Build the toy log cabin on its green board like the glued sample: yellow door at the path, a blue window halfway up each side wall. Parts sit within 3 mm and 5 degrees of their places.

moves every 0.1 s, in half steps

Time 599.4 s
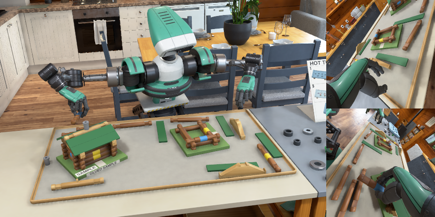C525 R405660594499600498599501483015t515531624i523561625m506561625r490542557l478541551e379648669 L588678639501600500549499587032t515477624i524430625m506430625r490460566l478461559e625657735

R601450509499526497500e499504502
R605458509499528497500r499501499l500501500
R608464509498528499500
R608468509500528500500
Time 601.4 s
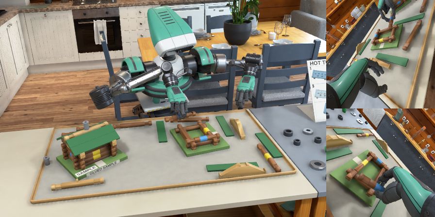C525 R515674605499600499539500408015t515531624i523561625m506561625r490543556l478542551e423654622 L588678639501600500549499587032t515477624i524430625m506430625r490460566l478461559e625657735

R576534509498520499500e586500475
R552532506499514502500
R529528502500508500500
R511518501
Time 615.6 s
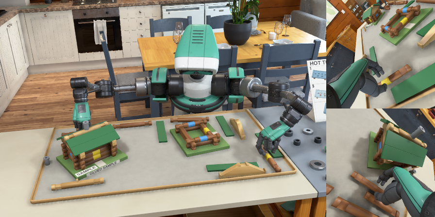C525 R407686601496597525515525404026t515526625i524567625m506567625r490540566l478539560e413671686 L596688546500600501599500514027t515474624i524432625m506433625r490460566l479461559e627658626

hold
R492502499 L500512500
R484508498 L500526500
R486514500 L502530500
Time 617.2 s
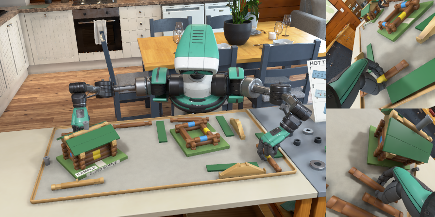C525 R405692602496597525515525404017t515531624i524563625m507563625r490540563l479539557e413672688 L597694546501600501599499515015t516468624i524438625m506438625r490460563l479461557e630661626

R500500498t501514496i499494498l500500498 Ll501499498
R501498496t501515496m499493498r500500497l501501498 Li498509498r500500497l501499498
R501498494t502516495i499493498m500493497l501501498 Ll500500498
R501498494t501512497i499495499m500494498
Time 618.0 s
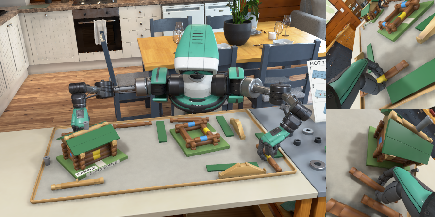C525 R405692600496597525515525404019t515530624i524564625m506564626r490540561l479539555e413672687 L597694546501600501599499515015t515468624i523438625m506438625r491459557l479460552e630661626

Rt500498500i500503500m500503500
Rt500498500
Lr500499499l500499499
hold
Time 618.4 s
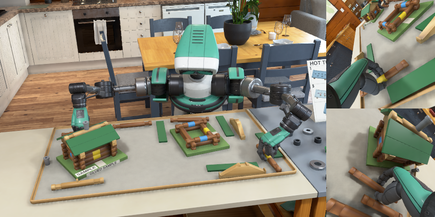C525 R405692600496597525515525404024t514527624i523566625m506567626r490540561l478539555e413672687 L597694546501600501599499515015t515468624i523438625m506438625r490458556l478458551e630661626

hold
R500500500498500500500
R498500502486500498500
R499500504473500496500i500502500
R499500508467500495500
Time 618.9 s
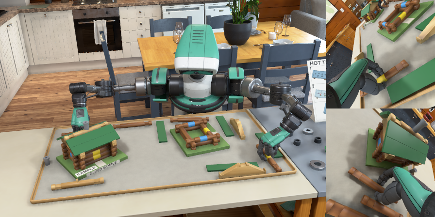C525 R405692600497599516515516402025t514527624i524567625m506567626r490540561l478539555e412672692 L597694546501600501599499515015t515468624i523438625m506438626r490458556l478458551e630661626

R499500508469500495500t501504500i500498500m500496500r500500505l501500504
R499500506479500497500t501505500i500496500m500494499
R500500502488500498500t500505500
Rt500502500i500495500m500494500
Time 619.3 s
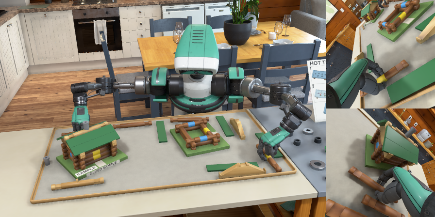C525 R405692601499600500516500401018t515530625i523564625m506563625r490540565l479539559e411671702 L597694546501600501599499515015t515468624i523438625m506438626r490458556l478458551e630661626

Rt500499500i500496500m500499500
Ri500495500 Lt500482494i499509497r500499500
Rt501507498i500499499m500497498
Rt501515496i499497499m500494498r500500498l500500498
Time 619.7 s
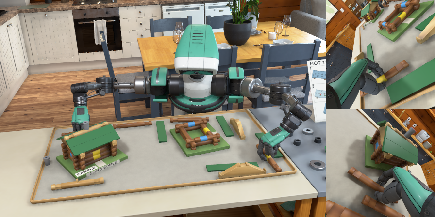C525 R405692600499600499515499401018t515529625i524561626m506562625r490540566l479539559e411671703 L597694546501600501599499515015t515468624i523438625m506438626r490457556l478458551e630661626

Rt502522493i499494497m499491496r500500497
R500496500i499492497m499490496l501500497
R500482500r500500497
R502462500t502518494r500500497l501501498
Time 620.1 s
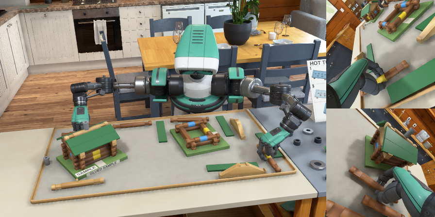C525 R405691600499600499515499401015t515532624i524562625m506562625r490540563l479539556e411671702 L597694546501600501599499515015t515468624i523438625m506438626r490457556l478458551e630661626

R508438501500496500500l500500498
R518420499500492500500r500500497l500500498
R530406495500488500500
R542402494500484500500t501518494r500501497l500501498e505482439
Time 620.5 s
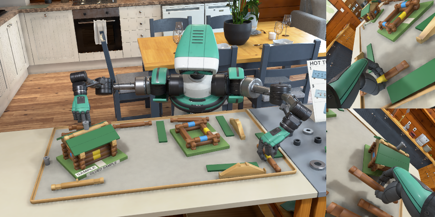C525 R408676600499600499520499402015t515532624i524562625m506561625r490540559l479540554e412671695 L597694546501600501599499515015t515468624i523438625m506438626r490457556l478458551e630661626

R553406492500478500500e510476436
R565412490500472500500e514472435
R577432486500466500500r500501498l500501498
R585448485500462500500
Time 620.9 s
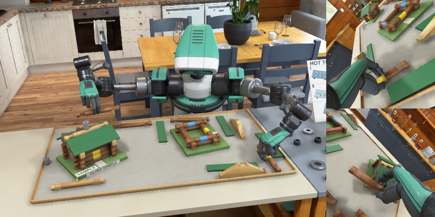C525 R419660598500600499535499407015t515532624i524562625m506561625r490541558l479541553e414666682 L597694546501600501599499515015t515468624i523438625m506438626r490457556l478458551e630661626

R589460486502462500500
R589462486500462500500r499502499
R589464486500462500500
R589470486500460500500
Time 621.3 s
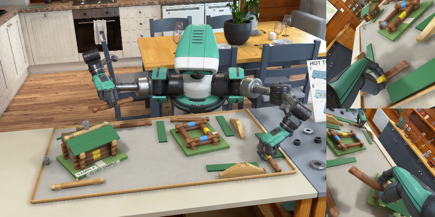C525 R439651595499600499562499422015t515532624i524562625m506561625r490543556l478542551e419662670 L597694546501600501599499515015t515468624i523438625m506438626r490457556l478458551e630661626

R589484486500460500500
R589500484500462500500e525492462
R589514484502462498500
R589522486502462498500
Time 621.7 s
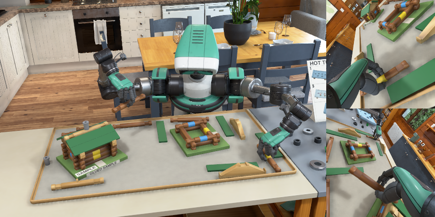C525 R456649592499600499580500440015t515532624i524562625m506561625r490543556l478542551e425660661 L597694546501600501599499515015t515468624i523438625m506438626r490457556l478458551e630661626

R589528486500462498500
R589530486500462500500
R589530484500462500500
R589532484500462498500e536510460
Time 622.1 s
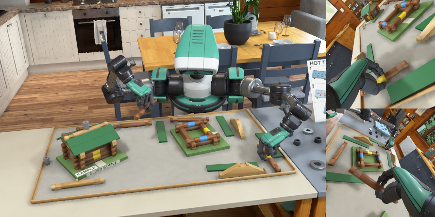C525 R477656589500600499594500467015t515532624i524562625m506561625r490543556l478542551e432663652 L597694546501600501599499515015t515468624i523438625m506438626r490457556l478458551e630661626

R587534487500462498500e538506460
R587534487500462500500e544508459
R589536486500462500500e552510456
R589536484500462498500e556508457
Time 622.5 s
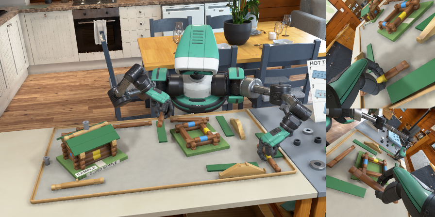C525 R495664586500600500600500494015t515532624i524562625m506561625r490543556l478542551e441664644 L597694546501600501599499515015t514468624i523438625m506438626r490457556l478458551e630661626

R589538486500462498500e560508458
R587538487500462500500e565508462
R579536488500466500500e564508466
R565534490500472500500e555506473
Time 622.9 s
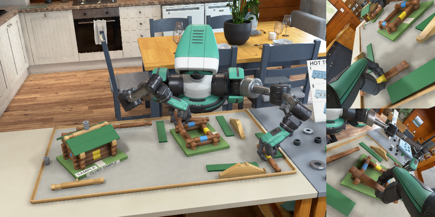C525 R513671583501600500598499521015t515532624i524562625m506561625r490543556l478542551e454666635 L597694546501600501599499515015t514468624i523438625m506438626r490457556l478458551e630661626

R543532493500480500500e536508484
R526528496500488500500
R510516498
R502506502
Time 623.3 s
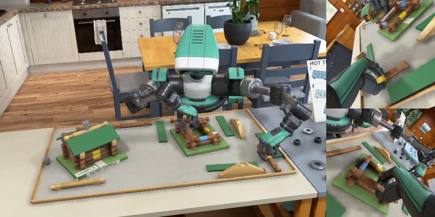C525 R519677582500600501595499531015t515532624i524562625m506561625r490543556l478542551e459667633 L597694546501600501599499515015t514468624i523438625m506438626r490457556l478458551e630661626

R500498502498500498500
hold
Lt501483495
hold
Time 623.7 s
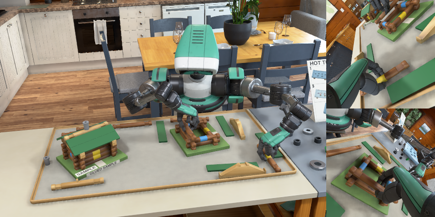C525 R520677582501600500595499531015t515532624i524562625m506561625r490543556l478542551e459668633 L597694546501600501599499515015t514468624i523438625m506438626r490457556l478458551e630661626

R498500502498498502500
R497502505496496503500
R498504502
R498504502
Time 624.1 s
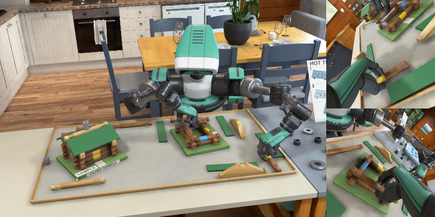C525 R519678582500600498595501532015t515532624i524562625m506561625r490543556l478542551e458668633 L597694546501600501599499515015t514468624i523438625m506438626r490457556l478458551e630661626

R500506502
R500508502
R500510500
R500510500
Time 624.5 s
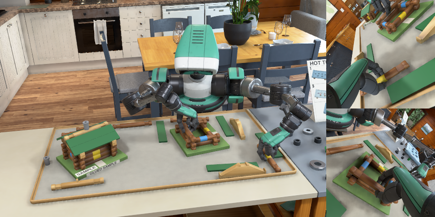C525 R519680582500600498595501533015t515532624i524562625m506561625r490543556l478542551e458669634 L597694546501600501599499515015t514468624i523438625m506438626r490457556l478458551e630661626

R500510500
R500508500
hold
hold
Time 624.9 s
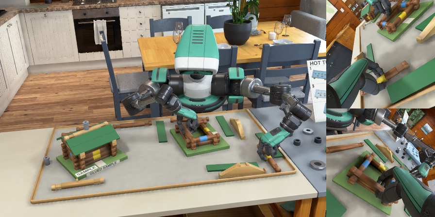C525 R519681582500600498595501533015t515532624i524562625m506561625r490543556l478542551e458670634 L597694546501600501599499515015t514468624i523438625m506438626r490457556l478458551e630661626

R500502502t500514496i499494498m500492497 L500486502
Rt500505499i500498500m500497499 L501472504
R498502502t500499500i500501500m500501500 L498460512
Rt500499500i500502500m500502500 L494462527
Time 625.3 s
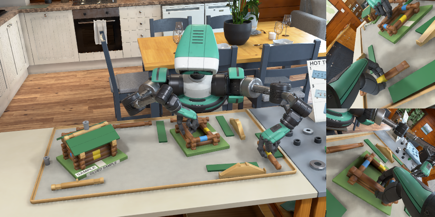C525 R519681582500600498595500533017t515531625i524562625m506562625r490543556l478542551e457670634 L597690547501600501599499515015t514468624i523438625m506438626r490457556l478458551e630660627

R500500500t500499500i500502500m500502500 L491470550
R500492500t500498500i500502500m500502500 L488482569e568496548
R500482502t500494500i500506500m500507500r500499501l500499501 L490492568
R500474502i500506500r500499502 L492494552
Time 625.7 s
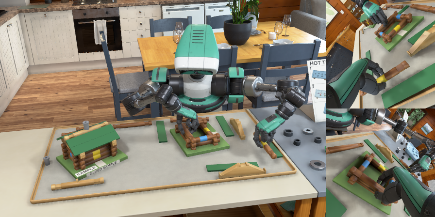C525 R519680582500600498595501533023t515528625i524566625m506565625r490543556l478541551e458669634 L595685559501600500599499515015t514468624i523438625m506438626r490457556l478458551e642659635

R500466502i500504500r500498506l501498505 L494498529t502482494i499509497
R500458502r500499504l501499504
R500462512r500497504l501498504
R499474518r500499505l500500504
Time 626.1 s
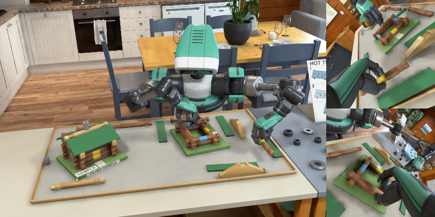C525 R519673583500600498595501533031t515524625i524570625m506570626r490541561l479539556e459666633 L594685562501600501599499515015t515468624i523438625m506438626r490457556l478458551e644659637

R498486514l500500504
L500500500
R500500502
Rr500500501
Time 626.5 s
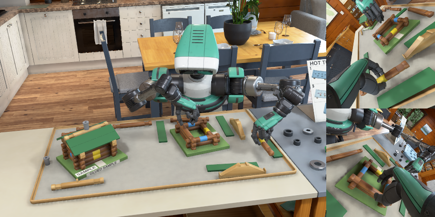C525 R519671585500600498595501533031t515524625i524570625m506570626r490540565l478539559e459665634 L594685562501600501599499515015t515468624i524438625m506438626r490457556l478458551e644660637

hold
R498498500 L500496502
R500488502 L500486502
R501472504498500500500e515488504 L501470504498500500500e493502497
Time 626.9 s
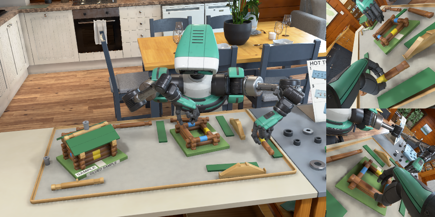C525 R519670585500600498595501533031t515524625i524570625m506570626r490540566l478539560e459665634 L594684562501600501599499515015t515468624i524438625m506438626r490457556l478458551e644659637

R501456506e526476508 L501454504e488494498
R501442508e530458514 L501444506e482476499
R501442508e532452513 L499442506e477470497
R500446502e528448514 L498446500e478466499
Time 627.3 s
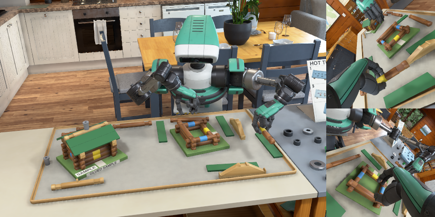C525 R519658586500600497595501532031t515524625i524570625m506570626r490540566l478539560e465657636 L594671563500600500599500515015t515468624i524438625m506438626r490457556l478458551e641656637

R500454498e524450514 L500454498500500498500e480466501
R500462498498500500500e519454515 L500460498e482466503
R500460502e519452515 L500460500e483464505
R500458502e521448515 L500458502e481460505
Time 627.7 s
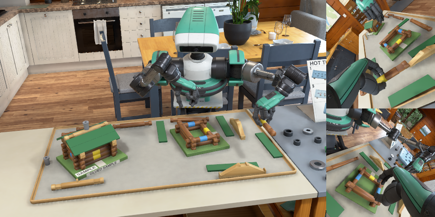C525 R519650586500600496595501532031t515524625i524570625m506570626r490540566l478539560e469647639 L594664563501600500599499515015t515468624i524438625m506438626r490457556l478458551e636648637

R500458502e523446517 L500458502e481460505
R500458500e523444517 L500458500e476458504
R500460500e523442517 L500460498e476456504
R500460498e525440516 L500460498e474454504
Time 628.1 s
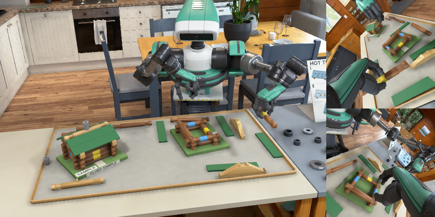C525 R519640586500600497595501532031t515524625i524570625m506570626r490540566l478539560e474636642 L594654563501600500599499515015t515468624i524438625m506438626r490457556l478458551e631639638

R500460498502500502500e527438516 L500460498e472454504
R500464498e526442514 L500464498e470458503
R500474498e523454515 L498476498502500500500e472464502
R500488498500500500500e514470510 Le476478502
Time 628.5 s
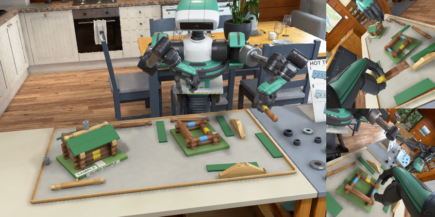C525 R519634585500600498595501532031t515524625i524570625m506570626r490540566l478539560e479624645 L594648562501600500599499514015t515468624i524438625m506438626r490457556l478458551e626630638

R500500498 L500500498
hold
R500500498500500500500
R500494500
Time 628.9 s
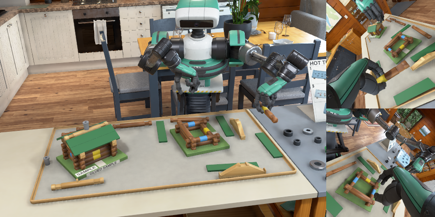C525 R519635585500600498595501532031t515524625i524570625m506570626r490540566l478539560e480623646 L594649562501600501599499514015t515468624i524438625m506438626r490457556l478458551e624629638

hold
R501484504 L499486504
R498470502 L498470502
R482464503500508500500e485478504 L487464508500498500500
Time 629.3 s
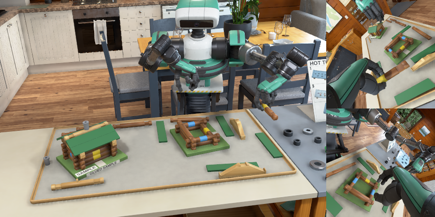C525 R519631585500600498595501532031t515524625i524570625m506570626r490540566l478539560e481620646 L594645562501600500599499515015t515468624i524438625m506438626r490457556l478458551e623628638

R455474509500518500500e442502507 L469470519
R425494514498528502500t500502499m500499499e403526515 L446494533500496500500
R406512519500534502500t501507499i499498500m500496499r500500499l501500499e381534529 L426516542500494500500
R400522520500538502500t500502500i499500500m500499500r500501500l501500500e383534539 L418536547500492500500
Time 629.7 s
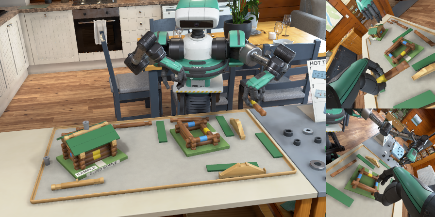C525 R503631588498600498599502512026t515527624i524569625m506568625r490540566l479539559e463623649 L582646569502600500598498518015t515468624i524438625m506438626r490457556l478458551e626634640

R400526522502540500500t501506499i499498500m500497500r500500499l501500499e396538545 L417544550500492500500
R402524521500540500500t500497500i500499500m500500501r500500501l500500501 L419546549500494502500
R400528522500538502500t500498500 L421550549500494502500
R400528520502538502500m500501500 L420552547500494500500
